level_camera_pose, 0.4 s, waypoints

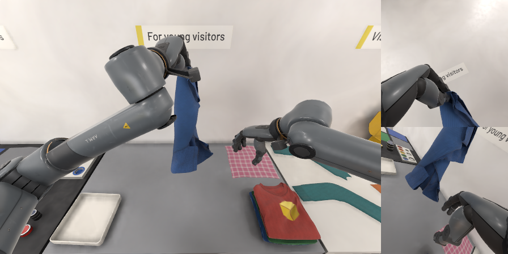R 189 374 372, -4 100 1, -55 -3 84, 56, tips 17 11 123, 27 83 125, 6 83 125, -16 83 121. L -14 111 456, 30 62 72, 0 76 -65, 0, tips 14 -39 123, 24 -51 125, 6 -53 125, -13 -48 121. Base. Head 0 35. Camera 1466, 0 58 82, 100 0 0
R547593343496600501445497584056t500500500i500500500m500500500r500500500 L496528364530562572500576435000t500500500i500500500m500500500r500500500 B500500500 E500500

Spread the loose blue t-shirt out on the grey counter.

R544594343482598506460486590055t500501500i500498500 L497527366524562575506576435000t508465482i498522489m500511495r499499500
